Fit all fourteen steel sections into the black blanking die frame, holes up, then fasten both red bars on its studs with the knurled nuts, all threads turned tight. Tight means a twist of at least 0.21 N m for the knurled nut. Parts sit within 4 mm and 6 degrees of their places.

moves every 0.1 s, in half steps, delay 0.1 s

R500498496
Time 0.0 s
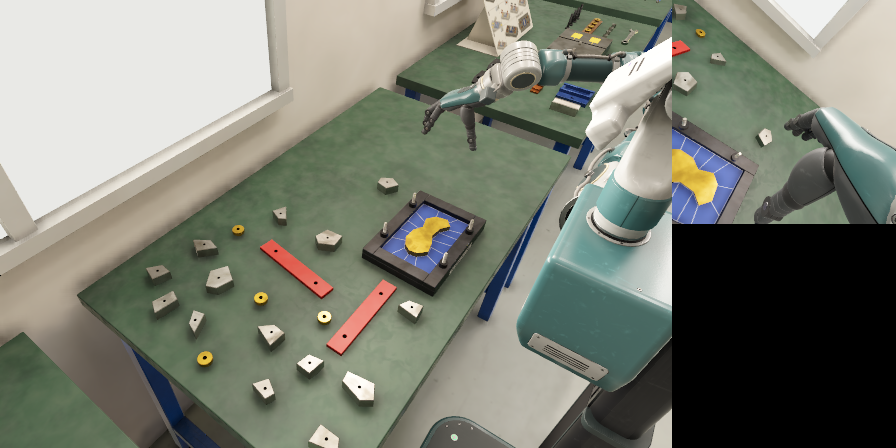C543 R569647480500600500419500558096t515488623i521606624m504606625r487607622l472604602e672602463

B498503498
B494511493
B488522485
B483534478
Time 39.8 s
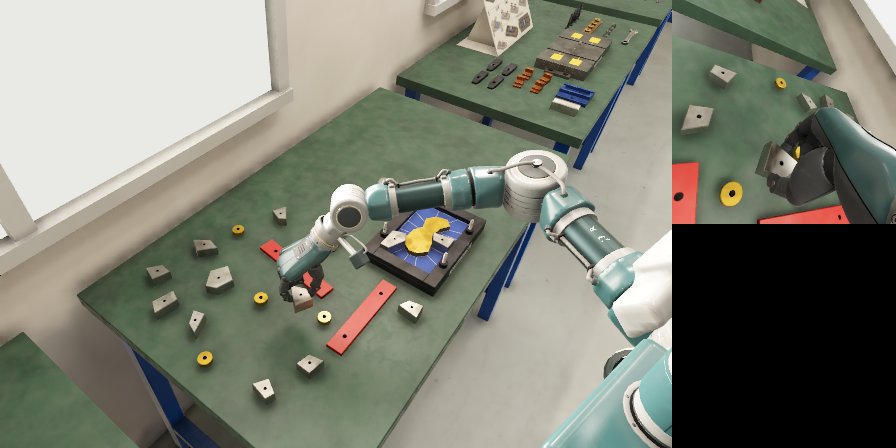C543 R489689401501600501404501472017t515525624i514569625m507545563r490542557l478541551e588623406

R578494563500562498500e571450510
R578496563500562498500e562454504
R578496565500562498500
R578498565498562498500
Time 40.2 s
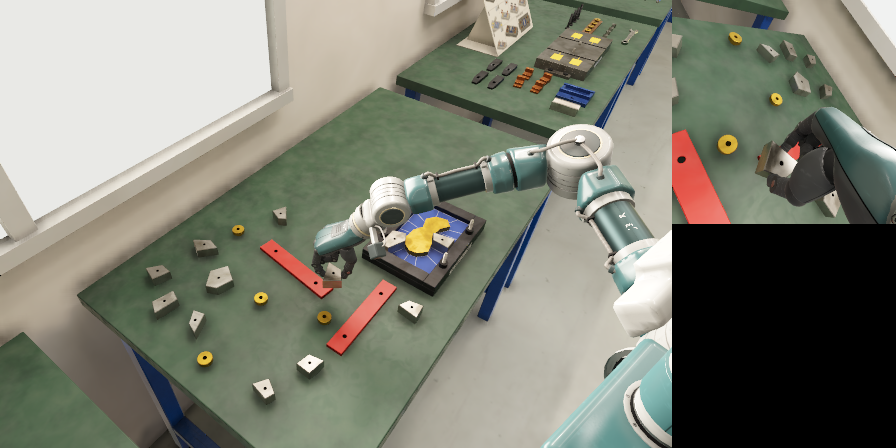C543 R506689415502600500401502516017t515525624i514569625m507545563r490542556l478541551e604612408

R578496565498562496500
R578498565500562496500
R578496565500562498500e546494497
R578498563500562498500e546512499
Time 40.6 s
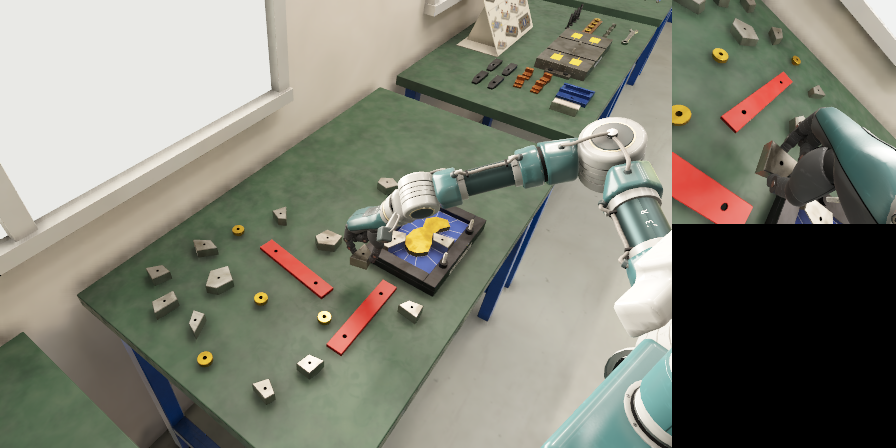C543 R522689429503600497417504556017t515525624i514569625m507545563r490542556l478541551e616609408

R578496565498562498500e544522499
R580498565498562498500e540518497
R578496565500562498500e530506496
R578496563500562498500e522502497
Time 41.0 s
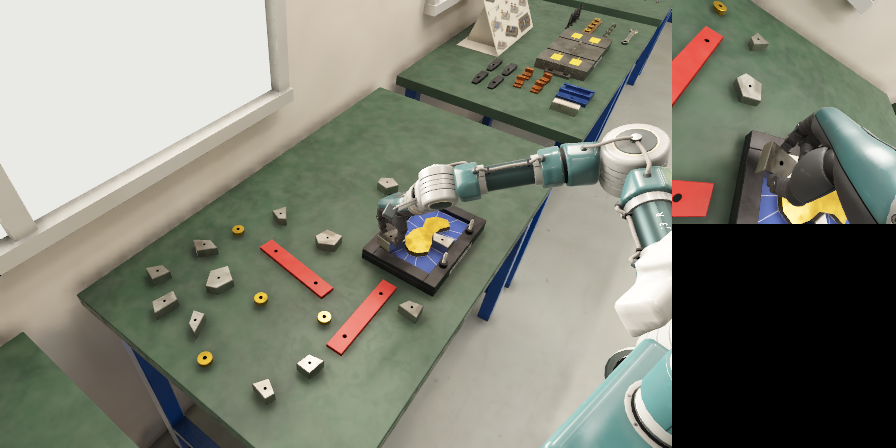C543 R538689443502600495450505586017t515525624i514569625m507545563r490542556l478541551e626611408

R578496565498562498500e518504497
R578496565498562500500e516504497
R580496565500562500500e508506499
R580496563500562500500t501522494e504502500
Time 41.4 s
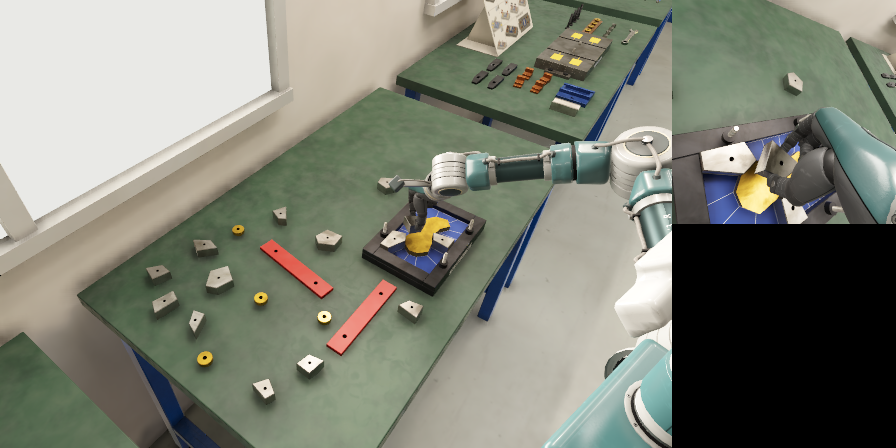C543 R555689457499600493492507599017t515525624i514569625m507545563r490542556l478541551e631612407

R578496563498560500500
R574498559498556500500
R568500554500552498500
R551502539500540498500
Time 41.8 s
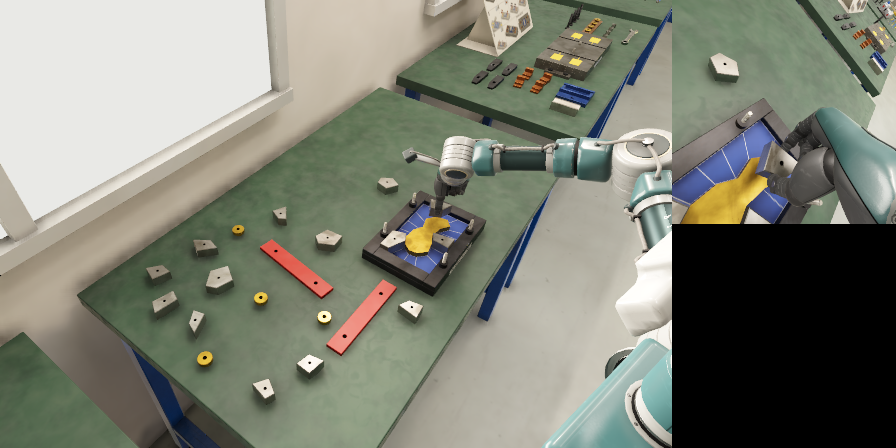C543 R571689471495600492534509594017t515525624i514569625m507545563r490542556l478541551e632613407

R532502524500526500500
R515502511502512500500
R506500502
hold
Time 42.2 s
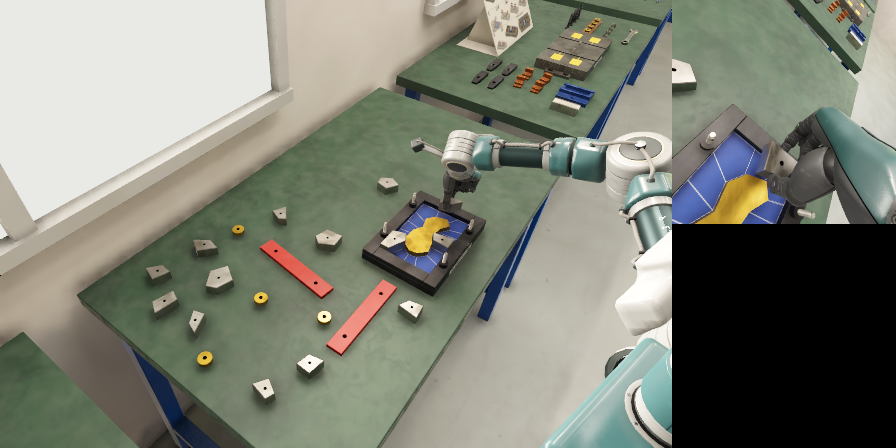C543 R577690476494600493549509587017t515525624i514569625m507545563r490542556l478541551e630615407

R500496496500500500500
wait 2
R500502496500502500500
R498512494
R498520494e490508503
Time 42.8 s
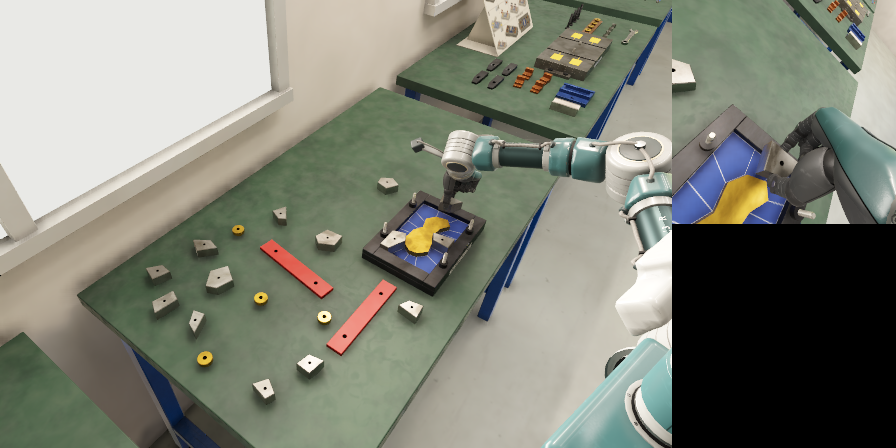C543 R577691476494600493549509587017t515525624i514569625m507545563r490542556l478541551e630615407

R500522496e490508503
R500518498e490508503
R500510496
R500502498
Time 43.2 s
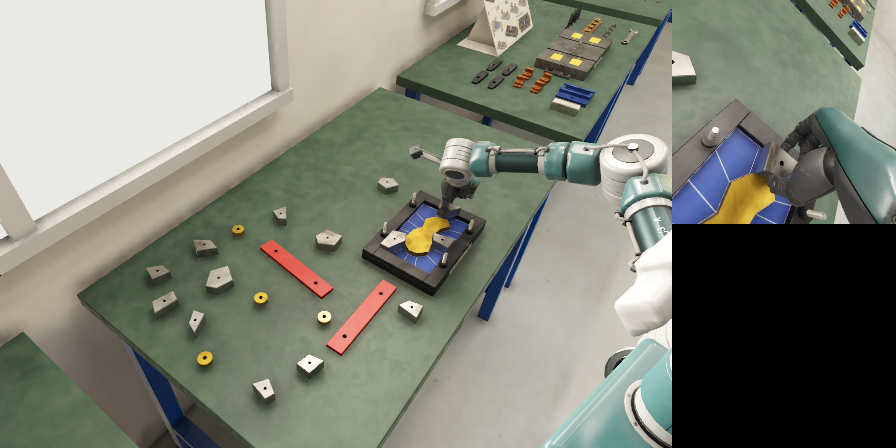C543 R577696476494600493550509586017t515525624i514569625m507545563r490542556l478541551e629616408

R504498502
R504498502
R502500500
R500504498
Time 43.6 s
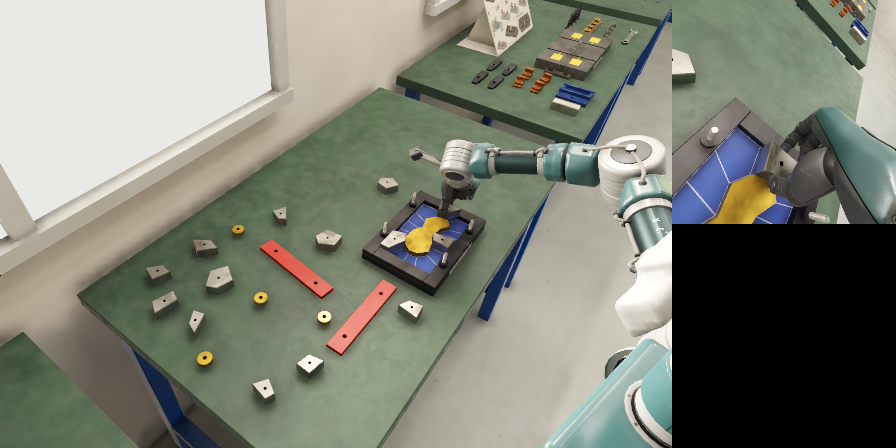C543 R577696476494600493550509586017t515524624i515568625m507545563r490542556l478541551e628617408

R500506496
R500506496
R500506496t501520494i503480494
Rt500509498i501491498
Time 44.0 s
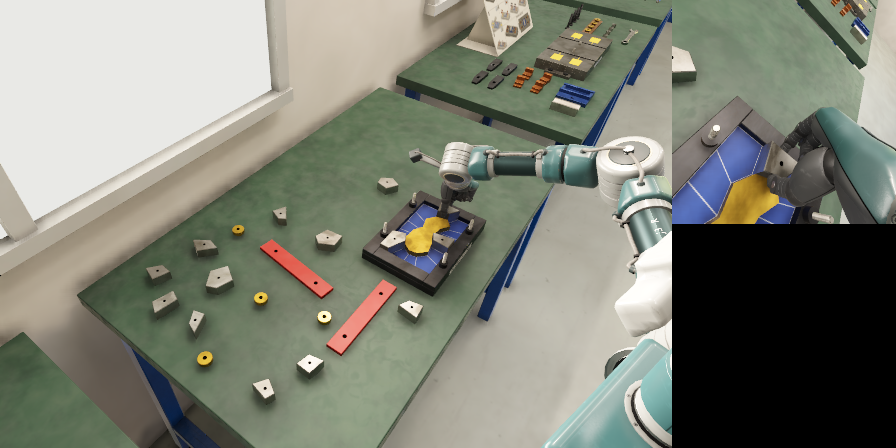C543 R577698476494600493550509586017t515524624i515568625m507545563r490542556l478541551e628617408

Rt500499500i500501500
hold
Rt500499500i500502500
Rt500499500i500502500
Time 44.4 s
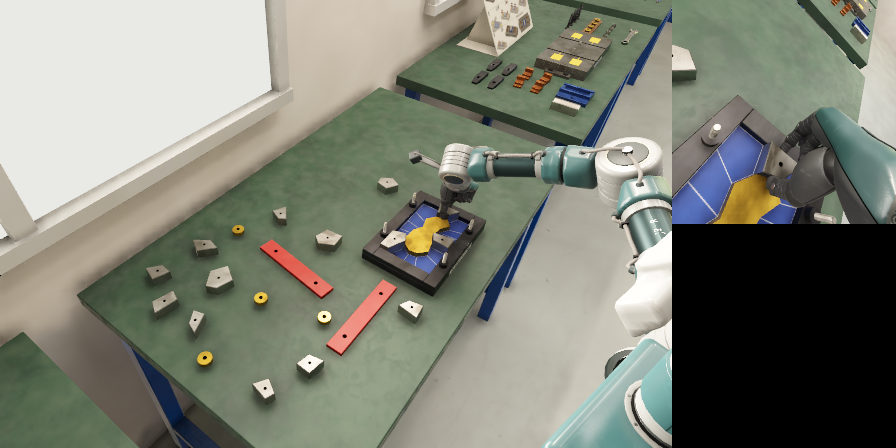C543 R577699476494600493550509586021t514522625i514569625m507545563r490542556l478541551e628618408

Rt500497500i500504500
Rt500496500i500505500m500499505r500500503l500500503
Rm500499506r500499504l500499503
Rt501499500m499500506r500498507l501498506
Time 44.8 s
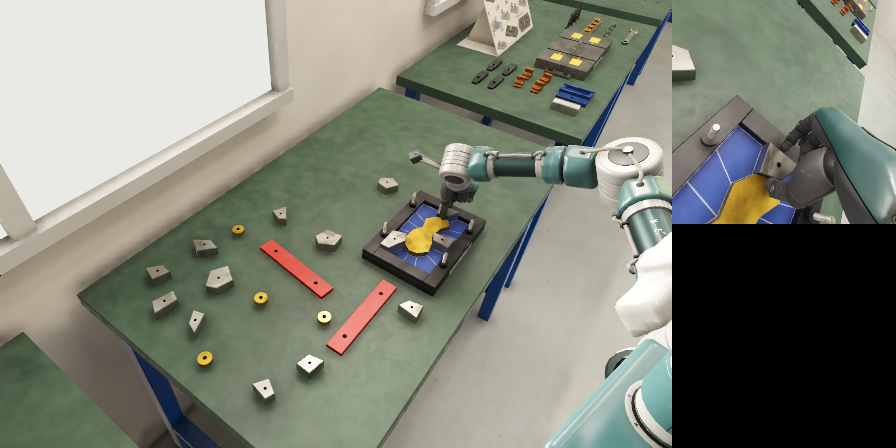C543 R577699476494600493550509586025t514519625i514574625m507545564r490542557l478541552e628618408

Rm499500506
Rm500499505r500501503l500500503
Rm500500502r500500502l500500502
Rm500500502r500500502
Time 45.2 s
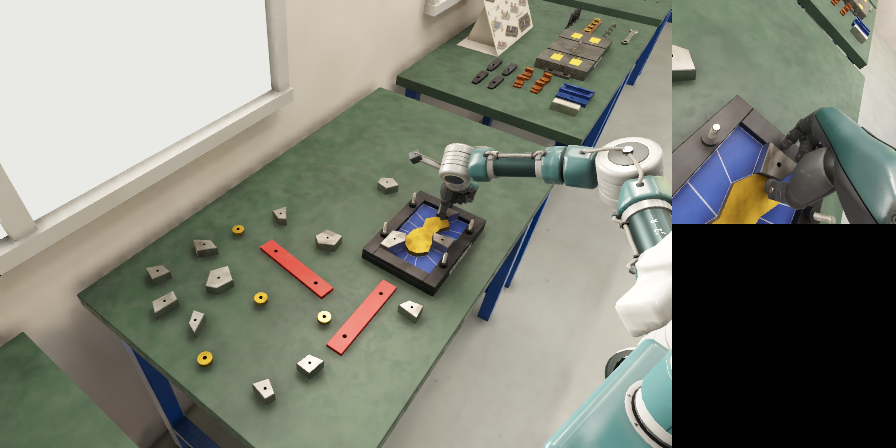C543 R577699476494600493550509586027t515518625i514576625m506544572r490541564l479539558e628618408

hold
Rr500499501l500500501
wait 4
R500486496
R500472496t500498500i501501500
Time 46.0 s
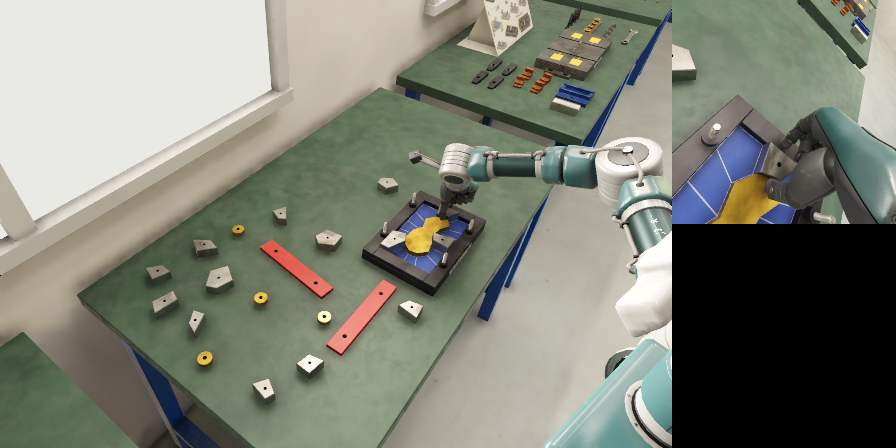C543 R577699476494600493550509586027t515518625i515576625m506543574r490540566l478539560e628618408

R497452492502494502500
R495440484502484500500t500499500i500501500
R488446469500468500500e537474488
R481462455500450500500e545478485
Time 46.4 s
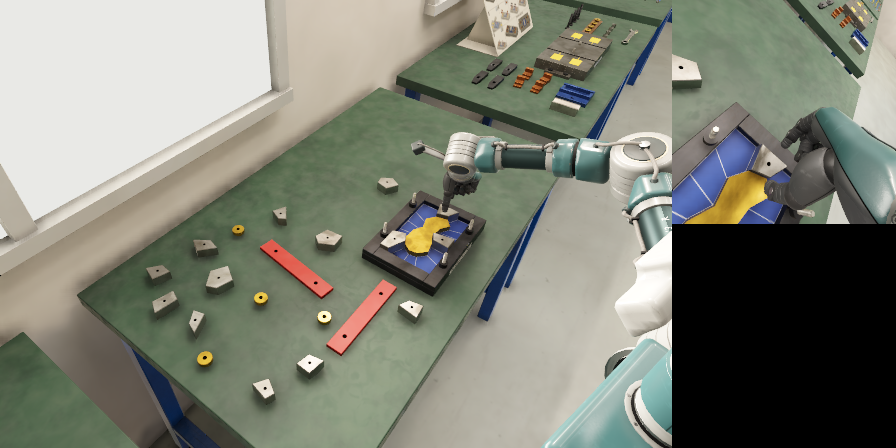C543 R576689474494600494543508590029t515517625i515577625m506544574r490540566l478539560e632614407

R476482443500436498500
R474492438502428498500
R472498434502424500500
R472500434502422500500
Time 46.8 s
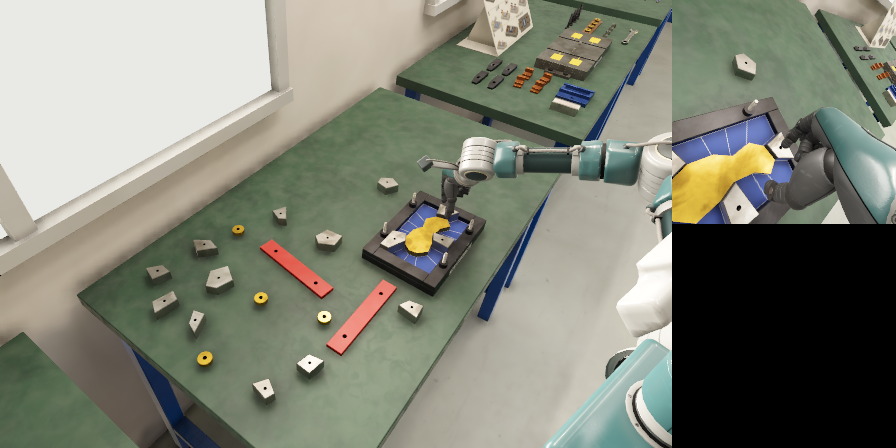C543 R571685463499600493498507600029t515517625i515577625m506544574r490540566l478539560e642612404

R474500434502424500500e543504481
R472500434502424500500
R472498432500424502500
R474500432500424502500
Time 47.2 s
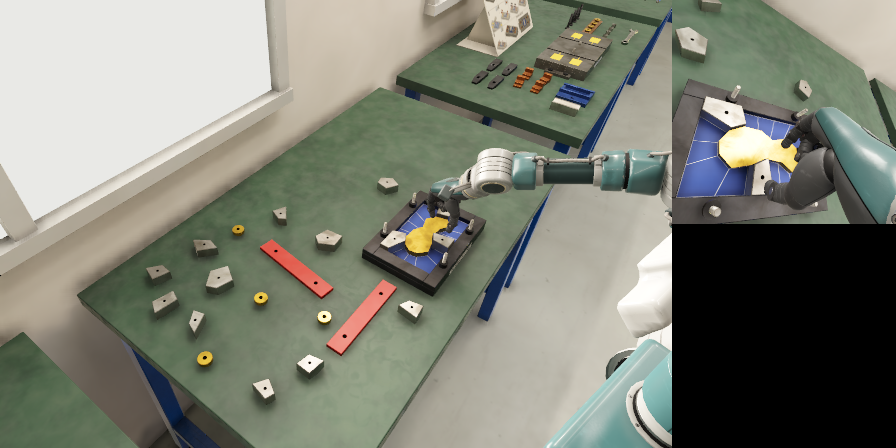C543 R566685450503600496446505584029t515517625i515577625m506544574r490540566l478539560e651613400

R474500434500424502500
R474500434500422502500
R472500434500422502500e502506500
R472498434500424502500e492502504
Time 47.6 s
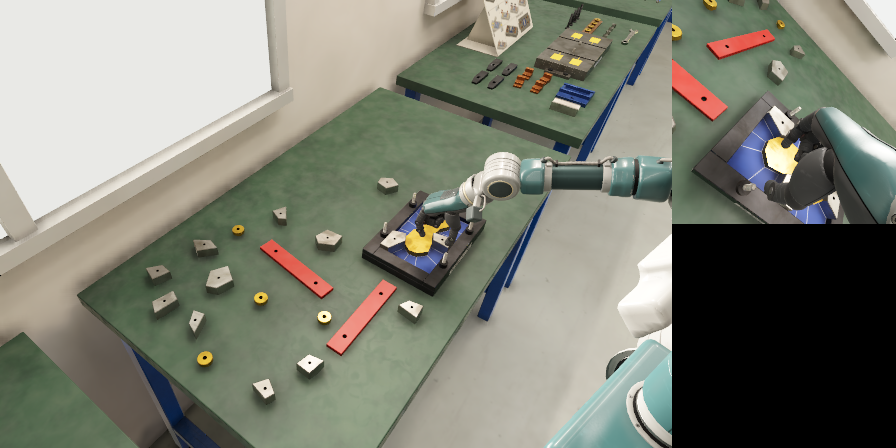C543 R560685436504600499410504543029t515517625i515577625m506544574r490540566l478539560e654615398

R474500432498424502500
R474500432498424502500
R474500432498422504500
R472500434498422504500
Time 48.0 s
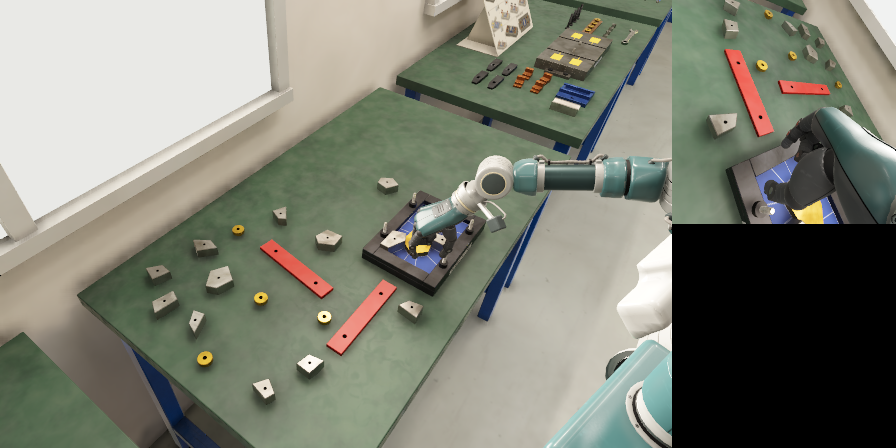C543 R555685423502600501401502490029t515517625i515577625m506544574r490540566l478539560e652616400

R472508434498422502500e451512523
R474516434498424502500e445510523
R476530437498428502500e443514522
R478542443498436502500
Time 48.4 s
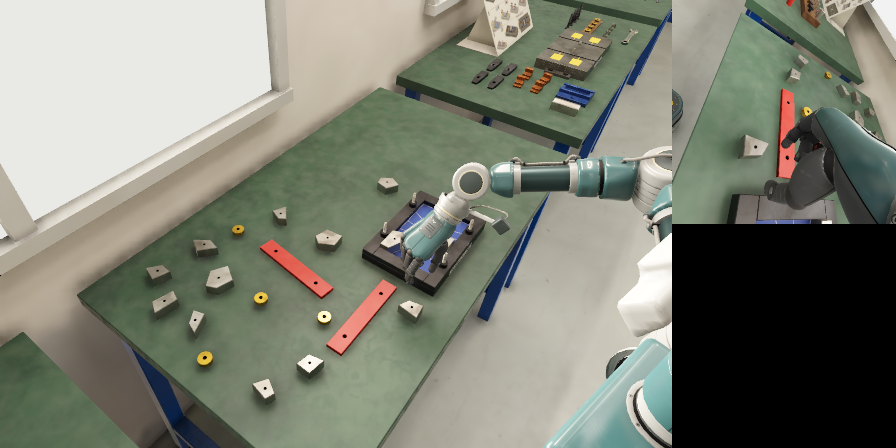C543 R549688410500600501420500439029t515517625i515577625m506544574r490540566l478539560e643619404

R483538459498454500500
R490526473498470500500
R497512486
R499504492500496500500
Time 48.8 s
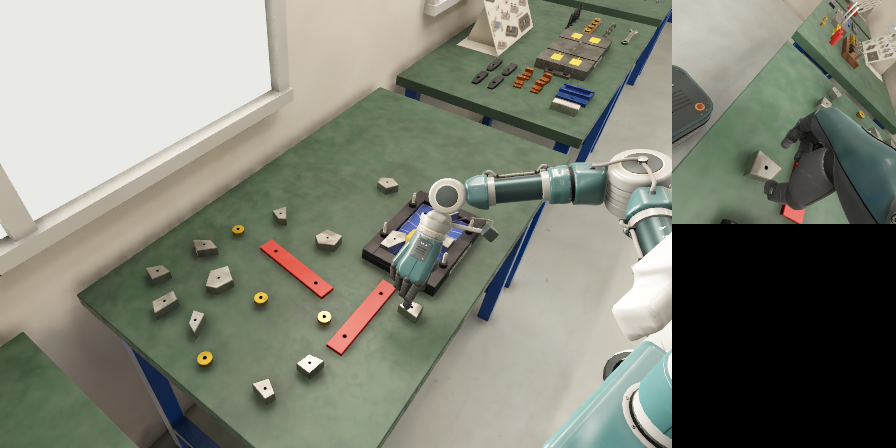C543 R546695403499600500442499418029t515517625i515577625m506544574r490540566l478539560e634623407

hold
hold
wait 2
R502508500
R502518502
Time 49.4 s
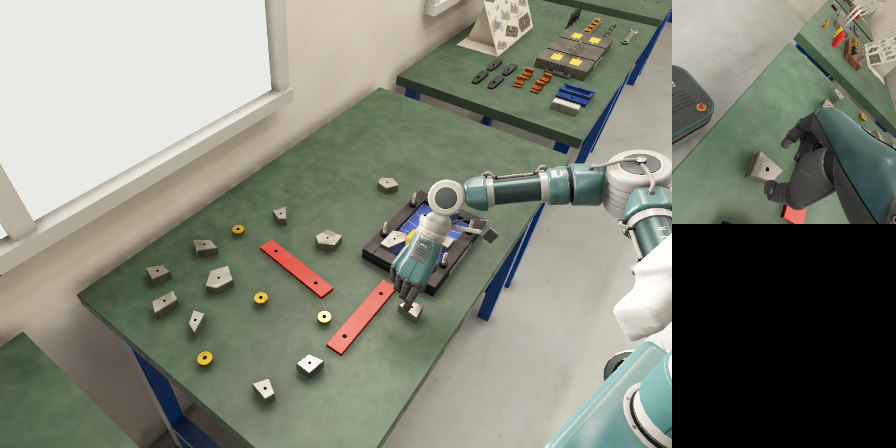C543 R546695403499600500443499418029t515517625i515577625m506544574r490540566l478539560e633623407

R502530500
R500536498
R500534498
R500526498
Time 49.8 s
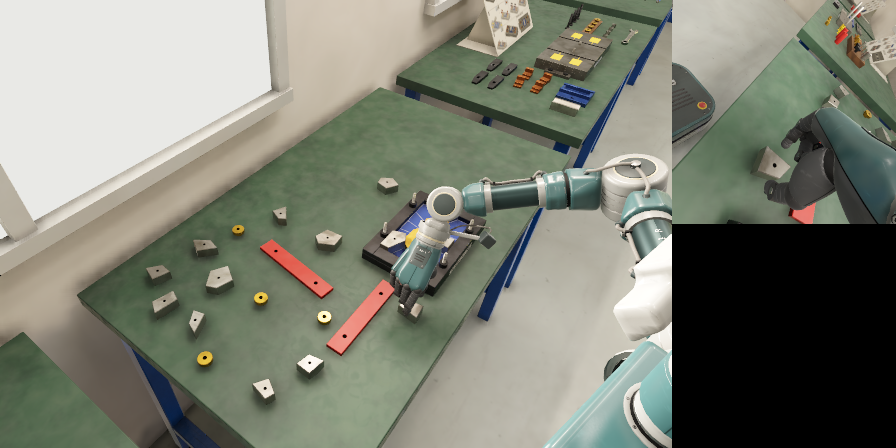C543 R547701403499600500443499418029t515517625i515577625m506544574r490540566l478539560e632626407

hold
hold
hold
R500500498t500506500i500495500
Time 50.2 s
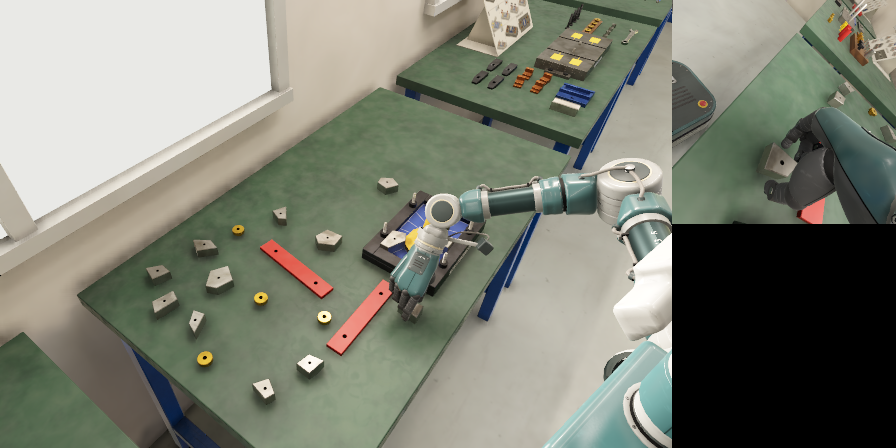C543 R547704403499600500443499418029t515517625i515577625m506544574r490540566l478539560e632627407

hold
Rt500505500i500495500
R500498496t500505500i500495500
Rt500505500i500495500
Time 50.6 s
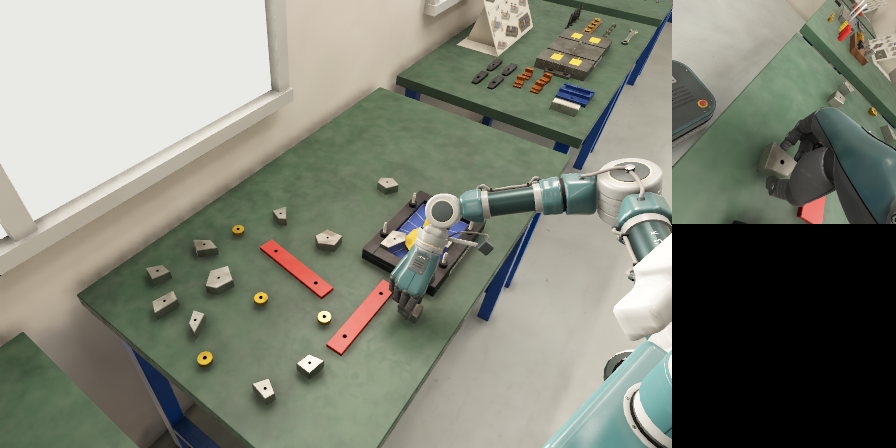C543 R547704403499600500442499418020t515522625i515572625m506544574r490540566l478539560e632628407

Rt500505500i500495500
Rt500502500i500499500
Rt500507498i501492498m500500499r500500499l501500499
Rt501515496i502484496m500500497r500500497l501500497
Rt502521493i503479493
Rt502520494m500500497r500500497l501500497
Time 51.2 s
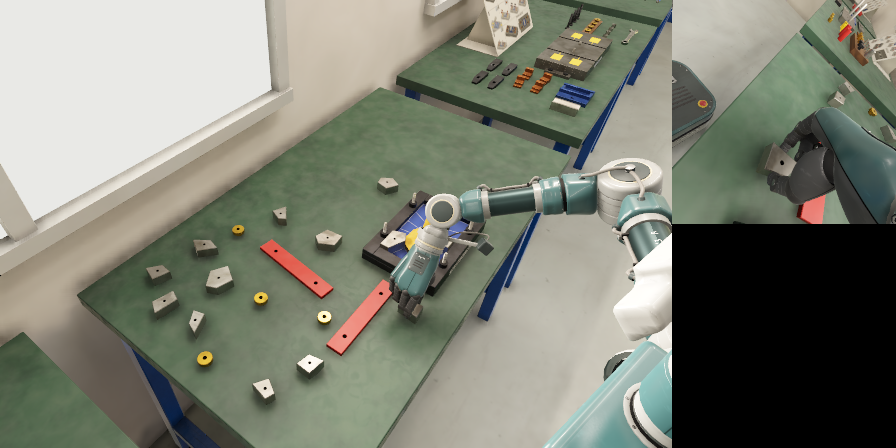C543 R547704403499600500443499418014t515527624i515568625m506544573r490540565l479539558e632627407

Rt502521494i503479494m500500497r500500497
Rm500500497r500500497l500500498
Rm500500497r500500497l500500498
hold
